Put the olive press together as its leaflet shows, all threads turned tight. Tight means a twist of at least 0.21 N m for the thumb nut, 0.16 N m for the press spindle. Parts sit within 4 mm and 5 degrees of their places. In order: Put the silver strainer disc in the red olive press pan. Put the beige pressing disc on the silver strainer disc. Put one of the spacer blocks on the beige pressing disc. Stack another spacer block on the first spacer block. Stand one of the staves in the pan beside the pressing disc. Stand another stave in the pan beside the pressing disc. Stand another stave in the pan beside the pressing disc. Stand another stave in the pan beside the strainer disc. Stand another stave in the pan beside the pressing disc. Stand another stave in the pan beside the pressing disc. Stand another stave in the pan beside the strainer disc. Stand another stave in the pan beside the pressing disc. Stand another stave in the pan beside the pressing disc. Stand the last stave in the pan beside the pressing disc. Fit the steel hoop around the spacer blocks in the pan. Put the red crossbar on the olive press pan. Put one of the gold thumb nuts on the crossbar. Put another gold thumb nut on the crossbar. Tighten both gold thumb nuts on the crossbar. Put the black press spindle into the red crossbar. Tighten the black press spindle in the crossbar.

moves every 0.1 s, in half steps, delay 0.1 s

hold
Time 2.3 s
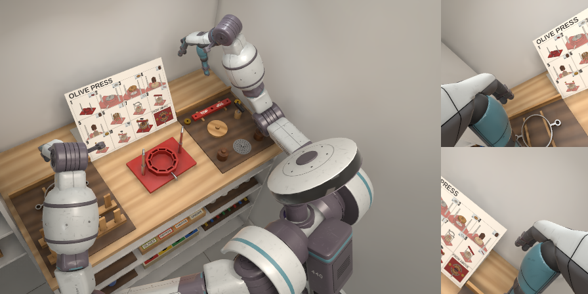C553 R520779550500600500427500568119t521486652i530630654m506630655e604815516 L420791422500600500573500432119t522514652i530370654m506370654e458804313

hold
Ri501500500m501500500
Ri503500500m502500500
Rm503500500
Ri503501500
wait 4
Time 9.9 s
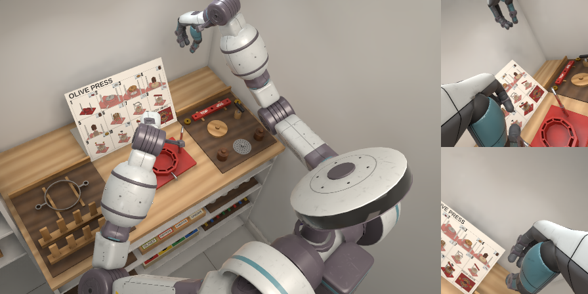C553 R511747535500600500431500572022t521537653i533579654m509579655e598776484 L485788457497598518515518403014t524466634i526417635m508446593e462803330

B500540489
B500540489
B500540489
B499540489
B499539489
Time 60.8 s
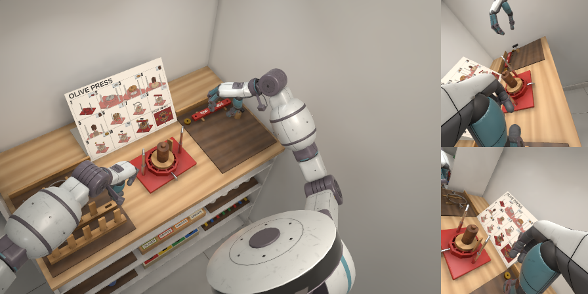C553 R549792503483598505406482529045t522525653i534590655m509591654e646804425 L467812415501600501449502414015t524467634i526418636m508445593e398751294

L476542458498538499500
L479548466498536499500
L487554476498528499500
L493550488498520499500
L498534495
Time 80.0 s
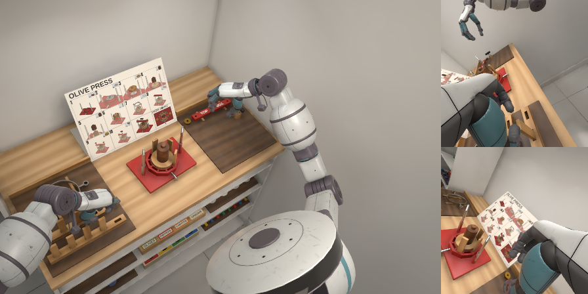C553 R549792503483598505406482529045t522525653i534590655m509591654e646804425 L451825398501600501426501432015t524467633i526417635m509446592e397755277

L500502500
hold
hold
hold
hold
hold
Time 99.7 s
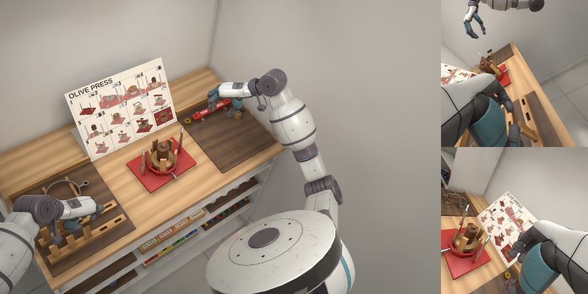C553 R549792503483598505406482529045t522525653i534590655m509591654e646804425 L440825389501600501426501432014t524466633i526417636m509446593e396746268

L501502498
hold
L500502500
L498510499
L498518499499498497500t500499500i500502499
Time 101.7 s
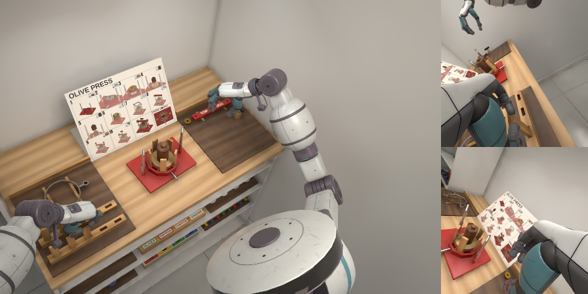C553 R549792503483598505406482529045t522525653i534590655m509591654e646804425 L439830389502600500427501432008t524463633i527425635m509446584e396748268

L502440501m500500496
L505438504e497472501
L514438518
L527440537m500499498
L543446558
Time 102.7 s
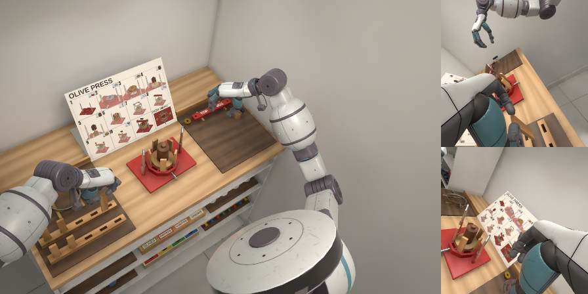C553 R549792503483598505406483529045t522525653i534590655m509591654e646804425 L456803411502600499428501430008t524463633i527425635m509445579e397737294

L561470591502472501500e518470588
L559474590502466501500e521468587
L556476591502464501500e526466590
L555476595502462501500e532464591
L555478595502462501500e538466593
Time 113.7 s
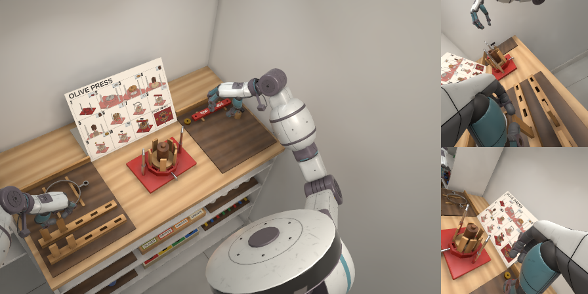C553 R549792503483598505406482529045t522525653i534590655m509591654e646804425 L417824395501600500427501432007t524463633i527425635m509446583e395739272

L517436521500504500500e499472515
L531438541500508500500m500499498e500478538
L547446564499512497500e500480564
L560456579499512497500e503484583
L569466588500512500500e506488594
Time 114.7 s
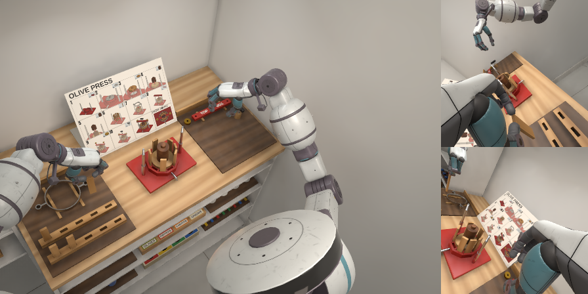C553 R549792503483598505406483529045t522525653i534590655m509591654e646804425 L443801427503600500416502446008t524463633i527425635m509445579e401731310

L571480589501512498500e536498601
L571480589500512500500e542498602
L571478589502512501500e548496600
L571478589503512499500e552498600
L572480587501512498500e557500598
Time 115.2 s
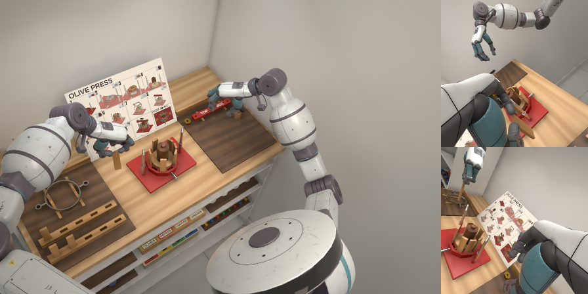C553 R549792503483598505406483529045t522525653i534590655m509591654e646804425 L462795450504600500411503455008t524463633i527425635m509445579e412730337

L571476589500512500500e565498597
L571474589502512501500e572496596
L572474587503512499500e580498593
L571474584503512499500e586500589
L566478580502510501500e589500587
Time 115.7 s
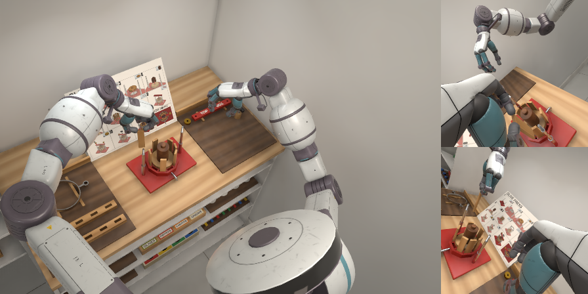C553 R549792503483598505406483529045t522525653i534590655m509591654e646804425 L480789472505600499406505466008t524463633i527425635m509445579e433730362

L557504567500510500500e582512574
L545528555500510500500e571524560
L529562541502510501500e560540546
L519588529502510501500e554552535
L512604517500510500500e549562528
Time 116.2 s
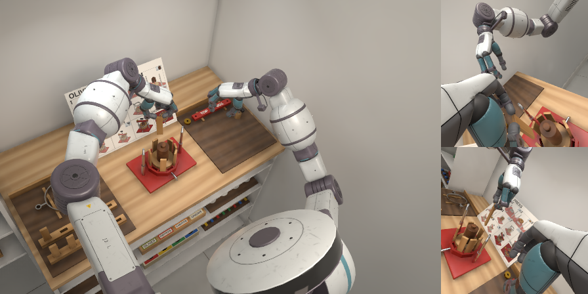C553 R550793503483598505406483529045t522525653i534590655m509591654e646804425 L493796487505600499403505475008t524463633i527425635m509445579e452738377

L508608511501510498500e547564522
L504596506502508501500e537554515
L503568504502506501500e529536509
L500538500
L501516498
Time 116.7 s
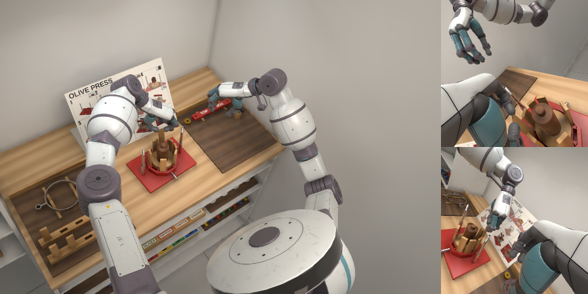C553 R549792503483598505406482529045t522525653i534590655m509591654e646804425 L494819489506600499402506482008t524463633i527425635m509445579e461750381

hold
hold
L500510500
L502516501
L502520501
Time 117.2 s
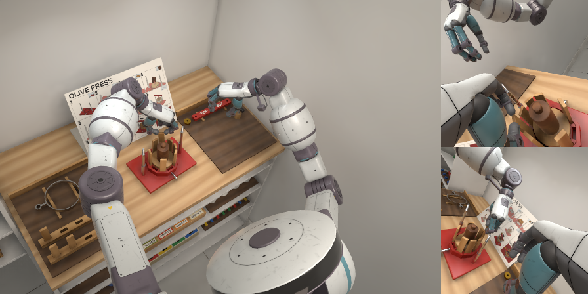C553 R549792503483598505406482529045t522525653i534590655m509591654e646804425 L494821489506600499402506482008t524463633i527425635m509445579e462751381

L500514500
L498508499
hold
hold
hold
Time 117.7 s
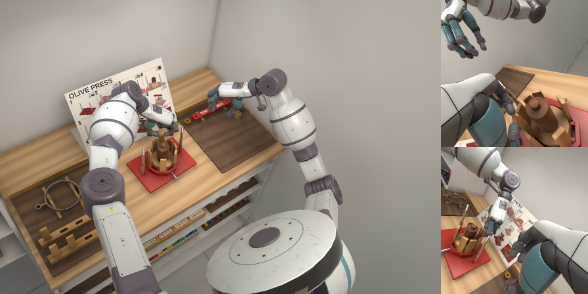C553 R549792503483598505406482529045t522525653i534590655m509591654e646804425 L494823489506600499402506482008t524463633i527425635m509445579e462752381

L500508500
L502514501t500496499i500505498
L502516501t500499499i500502499
L500512500t500501500i500499500
L500508500
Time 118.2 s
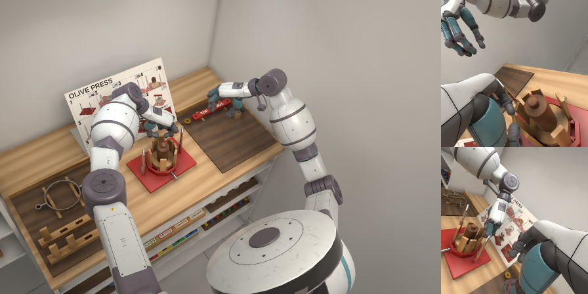C553 R549792503483598505406482529045t522525653i534590655m509591654e646804425 L494826489506600499402506482008t524464633i527425635m509445579e463754381

Lt500501500i500498500
Lt500503500i499494500m500501505
Lt500504500i499493500m500500507
L500498500t500502500m500500507
L500490500m500500508
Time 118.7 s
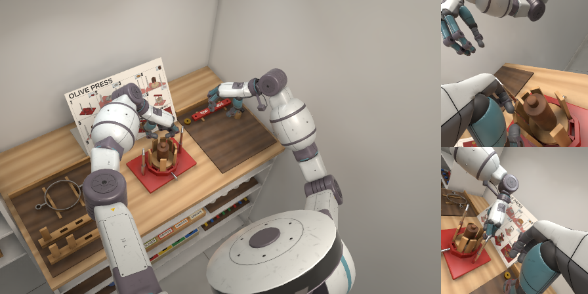C553 R549792503483598505406482529045t522525653i534590655m509591654e646804425 L494826489506600499402506482016t524468633i526418635m509445585e463754381

L494468495500498500500t500499500m500500507
L486448487500494500500
L465442466500490500500m500500503e415456455
L449448445500486500500
L432456428500484500500
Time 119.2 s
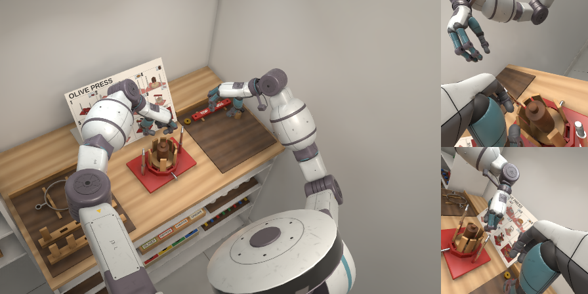C553 R550792503483598505406482529045t522525653i534590655m509591654e646804425 L488815483505600500403505475015t524467633i526417636m509446592e447746373

L426464418498482499500e384468408
L423472415498482499500e392468402
L425476411500482500500e403470396
L429486407500482500500e414476393
L430486405499482502500e423476392
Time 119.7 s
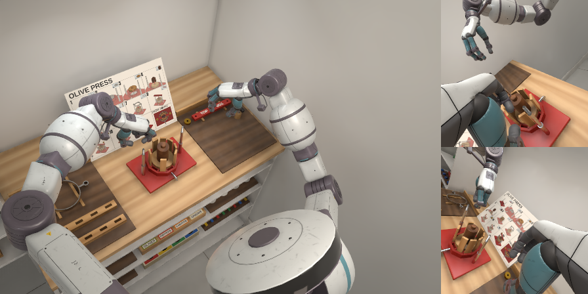C553 R549792503483598505406482529045t522525653i534590655m509591654e646804425 L469808462504600501408504460015t524467633i526417636m509446593e420738347

L434494400497482501500e430482391
L440498398498482499500e436484388
L442498397498482499500e444480385
L445504396497482501500e452484386
L448508396497484501500e459488385
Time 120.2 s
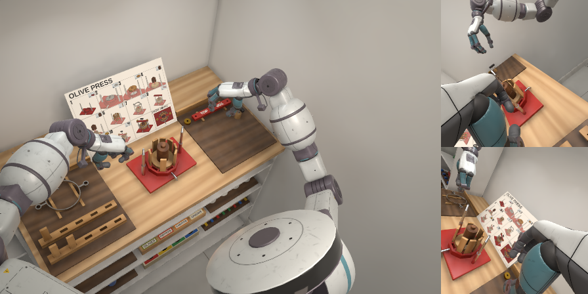C553 R549792503483598505406482529045t522525653i534590655m509591654e646804425 L454807435502600501416502445015t524467633i526417636m509446593e403733318

L452508395500484500500e466490384
L452508395500484500500e472490382
L453514394497484501500e478494383
L453516394497488501500e485502387
L452514395499492502500e492504386
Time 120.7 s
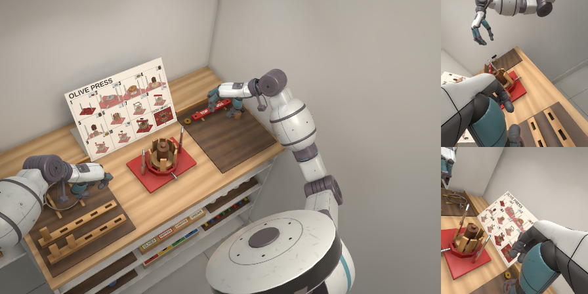C553 R549792503483598505406482529045t522525653i534590655m509591654e646804425 L441810408501600501425501434015t524467633i526417636m509446593e396731287

L451520397498496499500e497508390
L453530398498498499500e502514399
L459540410e504518411
L464544426e507518428
L477552451e505518461
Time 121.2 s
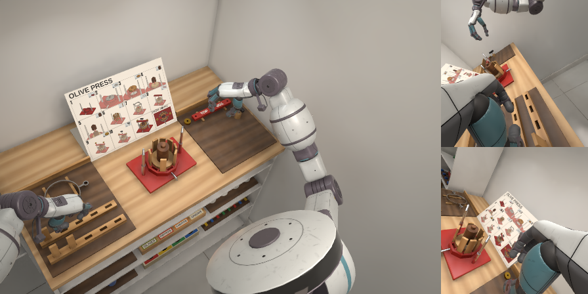C553 R549792503483598505406482529045t522525653i534590655m509591654e646804425 L430818384501600501426502432015t524467633i526417636m509446593e396735262

L487552476e502516487
L496536494
L500514500
hold
hold
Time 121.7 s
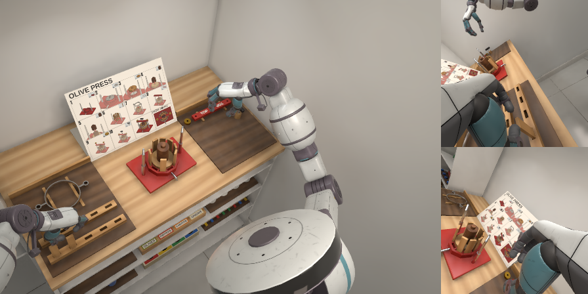C553 R549792503483598505406482529045t522525653i534590655m509591654e646804425 L428825381501600501426501433015t524467633i526417636m509446593e396737260

hold
hold
L500510500500498500500
L500518500498496499500t500498500i500502500
L500522500t500495500i501505500
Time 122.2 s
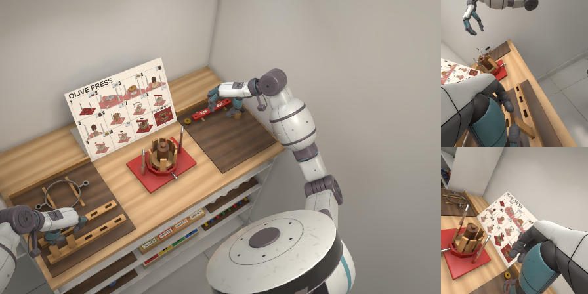C553 R549792503483598505406483529045t522525653i534590655m509591654e646804425 L428827380501600500427501432014t524467633i526417635m509446593e396738260

L500518500i501505500
L500512500i501505500
L500506500i500505500
Lt500499500i500505500
Lt500502499i500501499
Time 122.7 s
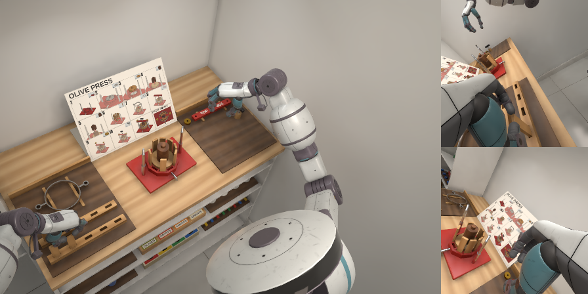C553 R549792503483598505406482529045t522525653i534590655m509591654e646804425 L428830380501600500427501431007t524463633i526424636m509446593e396739261

Lt500499499i500502498m500500498
L500502500t501496498i501503497m500501496
Li501504498
Lt501494498i501506498m500500496
Lm500500496
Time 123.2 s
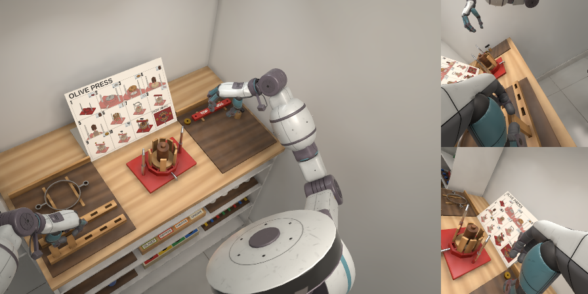C553 R549792503483598505406482529045t522525653i534590655m509591654e646804425 L428830380501600500427501431007t524463633i527424635m509446589e396739261

Lm500500496
L500498500m500500496
L500478500m500500496
L500456500
L500442500m500500496
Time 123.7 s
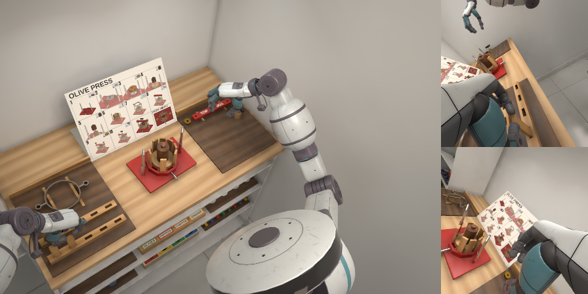C553 R549792503483598505406482529045t522525653i534590655m509591654e646804425 L428826380501600500427501431007t524463633i527425635m509446582e396738260

L504440502e502476492
L515440514e499474506
L530442530t500494498m500498498e497474521
L553452547e494478546
L569458564500498500500e493476565
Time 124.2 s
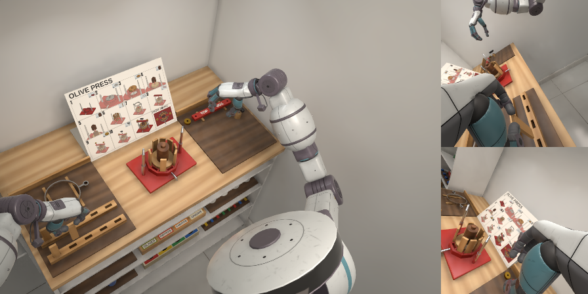C553 R549792503483598505406483529045t522525653i534590655m509591654e646804425 L434811385501600500427501431008t524463633i527425635m509444579e396732263

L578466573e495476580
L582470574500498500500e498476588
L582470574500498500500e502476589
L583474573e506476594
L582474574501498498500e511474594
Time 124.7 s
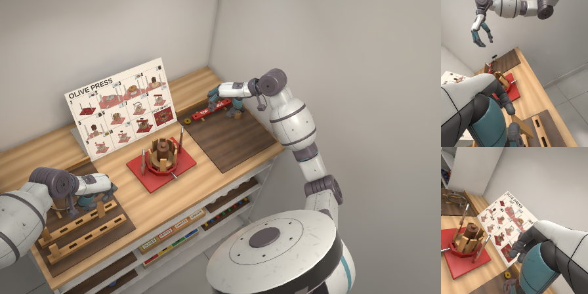C553 R549792503483598505406483529045t522525653i534590655m509591654e646804425 L455803404501600499429500430008t524463633i527425635m509444578e396725286

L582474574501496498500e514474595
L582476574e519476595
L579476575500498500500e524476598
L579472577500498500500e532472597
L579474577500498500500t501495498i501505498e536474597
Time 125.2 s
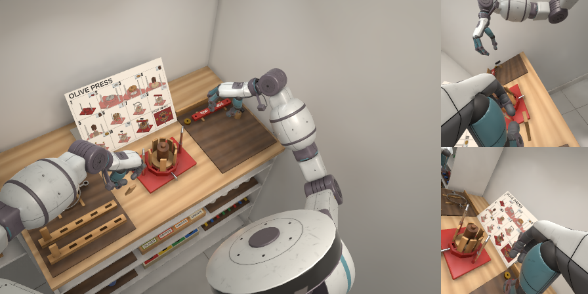C553 R549792503483598505406483529045t522525653i534590655m509591654e646804425 L476796423502600498430499428001t524458632i527430633m509444578e402718312

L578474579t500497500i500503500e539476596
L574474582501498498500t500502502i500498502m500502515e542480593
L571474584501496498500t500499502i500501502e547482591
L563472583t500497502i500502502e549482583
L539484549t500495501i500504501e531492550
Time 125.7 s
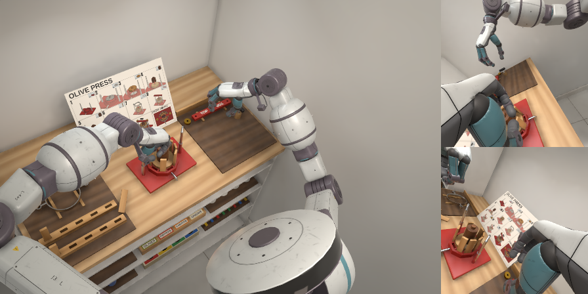C553 R549792503483598505406483529045t522525653i534590655m509591654e646804425 L495789445502600497432499427000t525456633i528431635m509446592e415713337

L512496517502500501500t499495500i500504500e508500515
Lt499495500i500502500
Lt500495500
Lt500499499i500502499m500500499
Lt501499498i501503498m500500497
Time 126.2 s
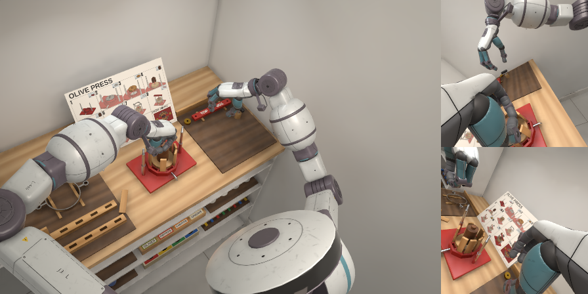C553 R549792502483598505406482529045t522525653i534590655m509591654e646804425 L497789446502600498432500427000t524451634i528434636m509446593e416712338

Lt501499498m500500496
L494508499498504499500t500499499i500501499
L477530493493512497500t500506502i499493501m499500500
L458556487488520492500t500514501i498483501m500500503
L444576482485528490500t500518501i498483500e487590498
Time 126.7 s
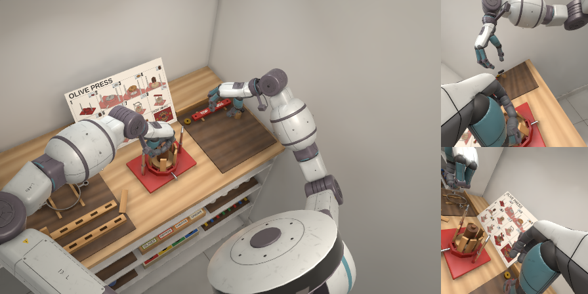C553 R550792503483598505406482529045t522525653i534590655m509591654e646804425 L493795445504600493426498432000t524456634i527428636m508446590e414721338

L438584482482532491500t500515500i498484499e497586507
L440586482481532493500e508580517
L442588481478532494500t500503499i499495500e515574525
L444586482478534496500e524564534
L444588482479534497500e531558541
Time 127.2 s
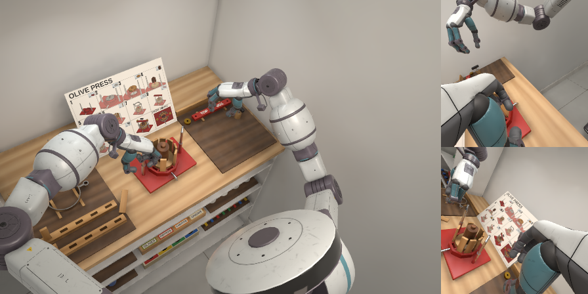C553 R549792503483598505406483529045t522525653i534590655m509591654e646804425 L477816440506597475410495457021t524471633i525412635m509446592e416742342

L448590484479534499500e538554545
L451592486478532500500e548552554
L459598487477532502500e559554561
L469594492480530504500e562550560
L484580497487522505500e555544548
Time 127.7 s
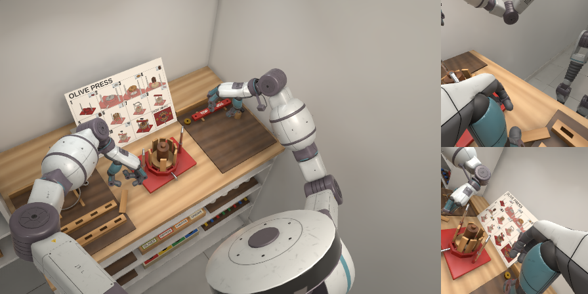C553 R549792503483598505406483529045t522525653i534590655m509591654e646804425 L465840435498591458401492486021t524471633i525412635m509446592e428756355

L496560498493512506500e540532532
L500530500e521514517
Le506502505
hold
hold
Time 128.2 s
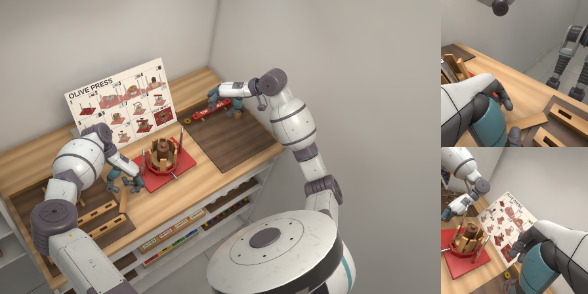C553 R549792503483598505406483529045t522525653i534590655m509591654e646804425 L464848435494589455401489491021t524471633i525412635m509446592e433761359

L501510503
L501522503
L500530500501500503500
L499528502t500498500i500502500
L499522502t500495500i501505500
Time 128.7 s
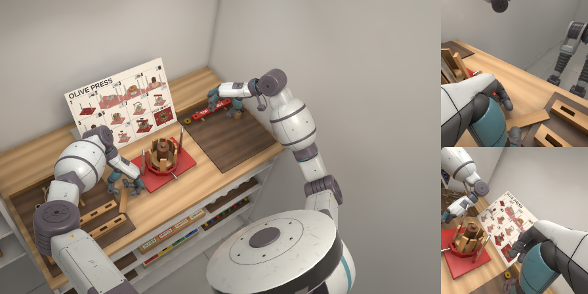C553 R549792503483598505406482529045t522525653i534590655m509591654e646804425 L464853435493589456401488491021t524471633i525413635m509446592e435764359

L500516500502500501500
R500500500 L500508500i501505500
Li500505500
Lt500499500i500505500
Lt500498500i500505500
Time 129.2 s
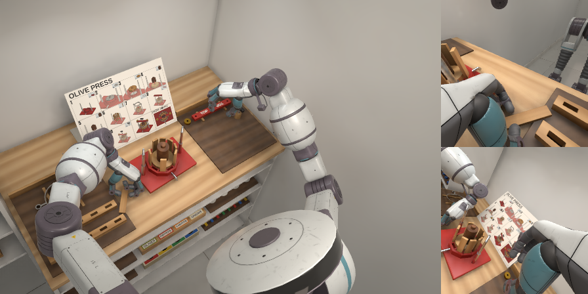C553 R549792503483598505406482529045t522525653i534590655m509591654e646804425 L464856435493590456401488491012t524466633i526421635m509446592e435765359

Lt500497500i501505500
Lt500497500i501505500
Lt500496500i501505500
Lt500500499i500501499
Lt500497498i500503498m500500498
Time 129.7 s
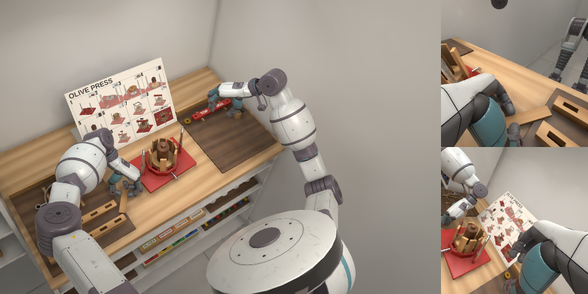C553 R549792503483598505406482529045t522525653i534590655m509591654e646804425 L464855436493590456401488491008t524464634i527425636m509446592e435765359

Li500504497m500500496
Lt501494498i501506498
Lm500500496
L500496500t500493498m500500496
L500476500t500496498i501504498m500500496e490482498
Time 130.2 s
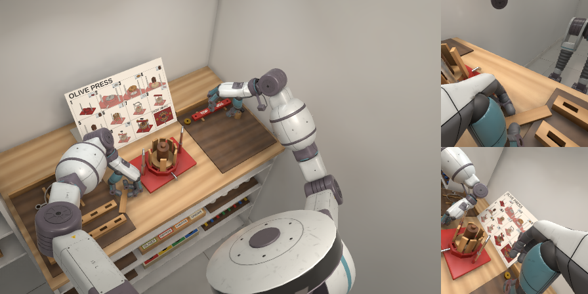C553 R549792503483598505406482529045t522525653i534590655m509591654e646804425 L464855435493590456401488491008t524464633i527425636m509446587e435765359

L498454499m500500496e481468493
L497440501504498500500t501495498i501505498m500500496e470460484
L499442497509496500500t501496499m500500496e463462471
L498450495520492500500m500499497e446462450
L499460493530490501500i500504498
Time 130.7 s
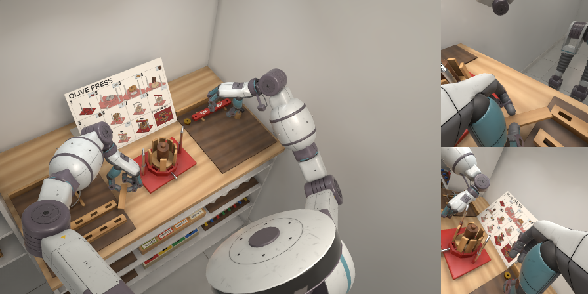C553 R549792503483598505406482529045t522525653i534590655m509591654e646804425 L464842435493593463402487487008t524464634i527426636m509446581e426755353

L498468490537488502500t500495498i500504498m500499499
L498472490537488502500t501494497i501505497m500499499
L495470491537488502500t500493497i501506497
L498472490538488505500t500492497i501507497e450478419
L497476488538486505500m500500499e454476419
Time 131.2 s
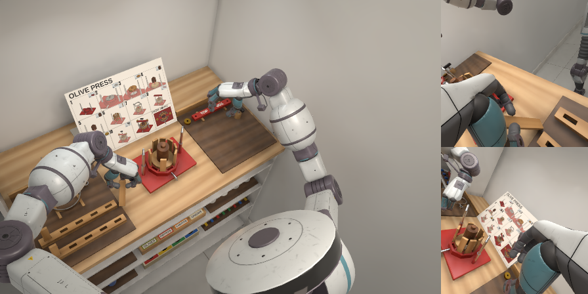C553 R549792503483598505406482529045t522525653i534590655m509591654e646804425 L463835434492599493404490473009t524464634i527425636m509444579e411749333

L497476488537488506500t501491496i502509496
L494476488537488506500
L495476487537488506500t502491497
L492478485536488508500t501492497i501507496
L492480483535488510500i501507497
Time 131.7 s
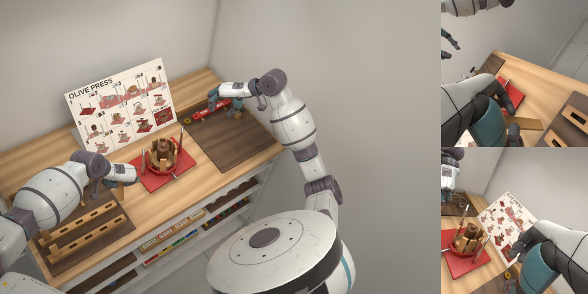C553 R549792503483598505406482529045t522525653i534590655m509591654e646804425 L462829432484596524408495460008t524464634i527426636m509444579e402744314

L491482482535488510500t501493498i501506498e479480437
L491482482535490510500t501493497i501507497
L490486480534490512500t501494498i501506497
L490488480535488514500i500505497
L490490480535488514500i501506497
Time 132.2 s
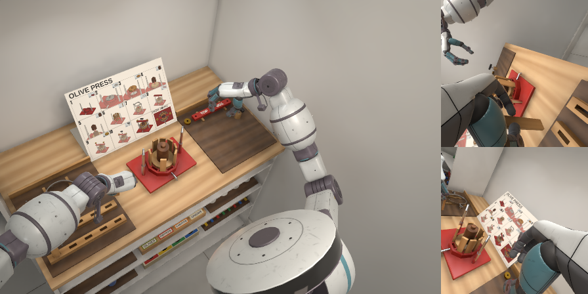C553 R549792503483598505406482529045t522525653i534590655m509591654e646804425 L459824429471582549414500450008t525464634i527426636m509444579e398745298

L487490481534488516500t501493497i501507496
L485492480534488516500t500492497
L485494480533488518500t500491497i501508496
L483500481533488520500t501490496i502509496
L483504481534488521500
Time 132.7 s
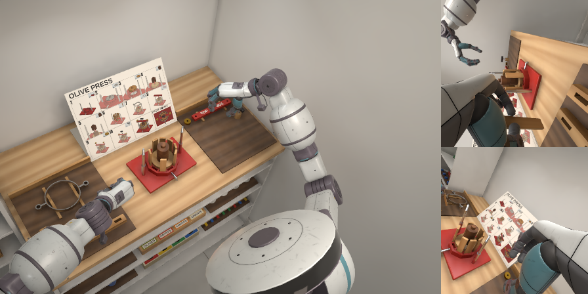C553 R549792503483598505406482529045t522525653i534590655m509591654e646804425 L455821424455560566419504442008t524464634i527426636m509444579e400768279

L484514482534486521500e536600438
L486520482532486522500i501509495
L490530489525490518500
L495538496518492513500
L497528501
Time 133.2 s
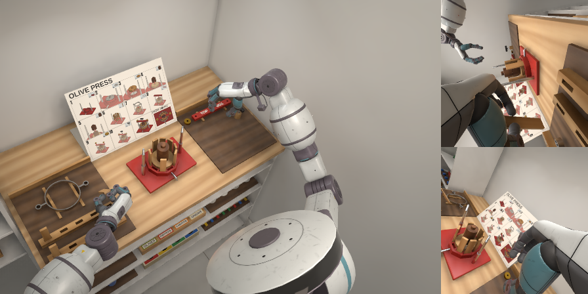C553 R549792503483598505406482529045t522525653i534590655m509591654e646804425 L451825421442536573424507436008t524464634i527426636m509444579e409789267

hold
L498500499501500503500
L501502498t501492497i501507497
Lt500494498i500505498
L499494502495500496500
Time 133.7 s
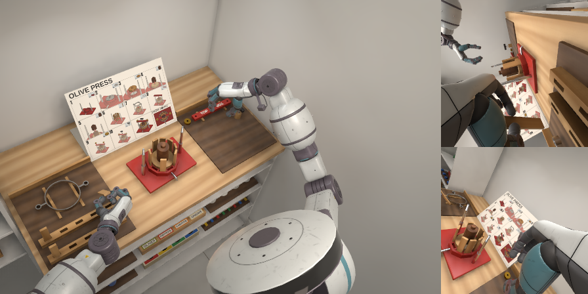C553 R549792503483598505406482529045t522525653i534590655m509591654e646804425 L451826421441534573424507435008t524464634i527426636m509444579e410792266

L499488502489500490500m500500501
L499488502480500486500t501494497i501505497
L500496500475500482500
L500498500473500478500t501493497i501506497
L500500500473498478500t501492497i501507497m500500499
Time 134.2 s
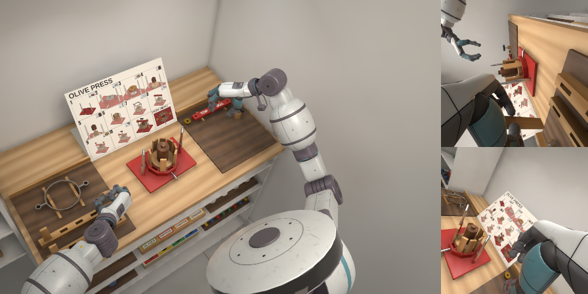C553 R549792503483598505406483529045t522525653i534590655m509591654e646804425 L452826421446552566425506434008t525464634i526425636m509444580e404780272

L499498502472500480500i502508496
L499500502472500480500t501491496
L499498502473500478500t501490496i502510495
L501500503473500478500
L498498504473500478500
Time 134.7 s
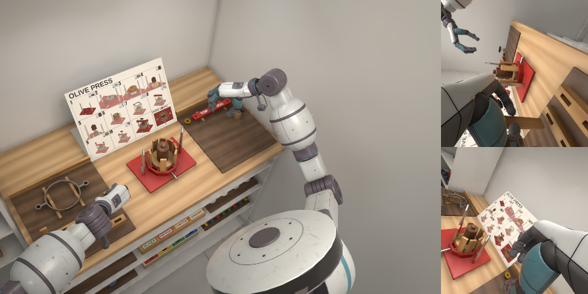C553 R549792503483598505406483529045t522525653i534590655m509591654e646804425 L452827420457575551426503433008t525464634i527426636m509444579e399766281

L499500502474500481500
L497500501484500488500
L500500500t501491496i501508496
Li501507496
L500498500498500499500t501494498i501505498
